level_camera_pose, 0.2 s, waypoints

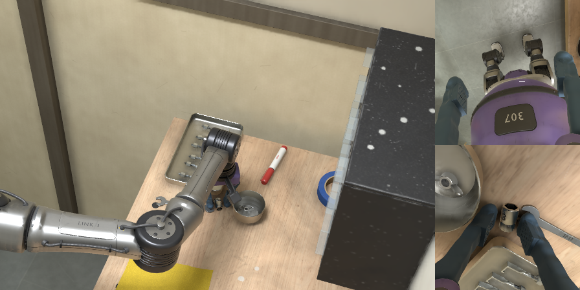R 66 1442 1065, 0 100 0, -99 0 -13, 26. L -513 1201 1161, 0 100 0, 96 0 -28, 100. Camera 2342, 3 76 65, 100 -4 0
R516860516500600500401500487026 L372800540500600500596500472100

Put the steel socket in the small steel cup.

R516860516500600500401500487000
